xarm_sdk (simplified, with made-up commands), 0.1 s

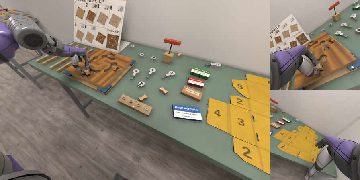R 277 -417 283, 0 0 -100, 99 -17 0, 96, tips 15 -12 123, 21 106 124, 4 106 125, -13 107 122. L 416 439 69, 0 -2 -100, -100 -7 0, 9, tips 15 -33 124, 24 -56 126, 6 -57 126, -10 -43 56. Base. Head 28 49. Camera 177 37 379, 58 31 -76, 47 -88 0
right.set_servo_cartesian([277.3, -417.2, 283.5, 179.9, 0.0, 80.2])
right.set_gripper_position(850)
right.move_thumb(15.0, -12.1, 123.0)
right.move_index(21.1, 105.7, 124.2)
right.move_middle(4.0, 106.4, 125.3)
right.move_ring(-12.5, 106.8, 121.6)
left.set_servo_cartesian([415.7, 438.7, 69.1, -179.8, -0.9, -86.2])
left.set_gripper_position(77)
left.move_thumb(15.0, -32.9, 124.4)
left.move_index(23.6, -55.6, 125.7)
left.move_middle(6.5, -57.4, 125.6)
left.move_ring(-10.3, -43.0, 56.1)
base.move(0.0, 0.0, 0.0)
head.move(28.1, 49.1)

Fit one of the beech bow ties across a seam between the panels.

right.move_thumb(14.9, -12.0, 123.1)
right.move_index(21.1, 105.6, 124.3)
right.move_middle(3.9, 106.3, 125.3)
right.move_ring(-12.6, 106.7, 121.6)
left.set_servo_cartesian([415.7, 438.8, 66.1, -179.8, -0.4, -86.9])
left.set_gripper_position(0)
left.move_thumb(16.8, -45.6, 120.5)
left.move_index(22.7, -48.9, 123.8)
left.move_middle(6.0, -51.9, 123.2)
base.move(0.0, 0.2, 0.0)
